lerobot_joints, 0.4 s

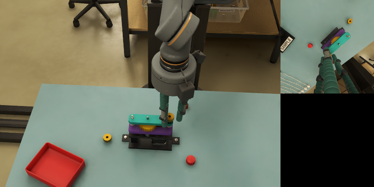R joints 4 -2 36 100 -14 52 -14, 600 -27 120, 0 -1 -100, -2 -100 1, 35. Torso joints 817. Base. Camera 1155 -46 857, -65 -7 -76, -8 100 -2
{"j1.pos": 4.1, "j2.pos": -2.0, "j3.pos": 35.7, "j4.pos": 99.9, "j5.pos": -14.1, "j6.pos": 51.9, "j7.pos": -14.1, "grip.pos": 27, "t1.pos": 816.9, "forward.pos": 0.0, "left.pos": 0.0, "turn_left.pos": 0.0}

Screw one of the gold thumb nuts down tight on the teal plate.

{"j1.pos": 10.9, "j2.pos": -11.1, "j3.pos": 36.1, "j4.pos": 99.0, "j5.pos": -13.8, "j6.pos": 52.6, "j7.pos": -63.4, "grip.pos": 27, "t1.pos": 816.9, "forward.pos": 0.0, "left.pos": 0.0, "turn_left.pos": 0.0}
